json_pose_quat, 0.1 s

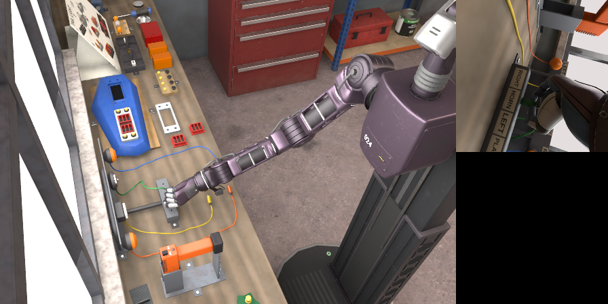R 613 -262 892, 68 -55 -48, 67 74 10, 1, tips 12 30 89, 15 48 91, 6 38 53, -9 36 47, -18 35 43. Base. Camera 729 549 2039, -24 -61 -75, -94 33 3
{"arm": {"position": [0.613, -0.262, 0.892], "rotation": [0.491, 0.333, 0.792, -0.141], "gripper": 0.001, "thumb": [0.012, 0.030, 0.089], "index": [0.015, 0.048, 0.091], "middle": [0.006, 0.038, 0.053], "ring": [-0.009, 0.036, 0.047], "little": [-0.018, 0.035, 0.043]}, "base": [0.000, 0.000, 0.000]}

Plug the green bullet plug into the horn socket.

{"arm": {"position": [0.613, -0.263, 0.893], "rotation": [0.490, 0.332, 0.793, -0.144], "gripper": 0.000, "thumb": [0.017, 0.046, 0.079], "index": [0.020, 0.030, 0.079]}}
